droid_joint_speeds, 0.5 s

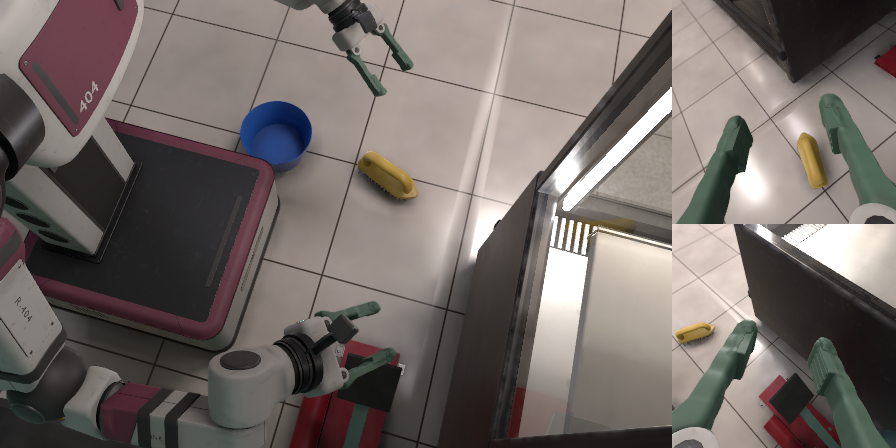R joints 5 25 99 -119 59 -30, 476 -162 575, 61 56 -56, 56 -81 -19, 46. L joints -11 27 62 -69 37 -105, 393 339 411, 74 -36 -56, -45 -89 -2, 60. Torso joints 454. Camera 451 -321 1379, -7 34 -94, 96 27 2

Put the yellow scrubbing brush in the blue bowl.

[0.12, -0.39, 0.35, -0.81, 0.16, 0.69, 1.00, 0.10, -0.13, -0.12, -0.08, -0.16, 0.06, 0.40, 0.000]
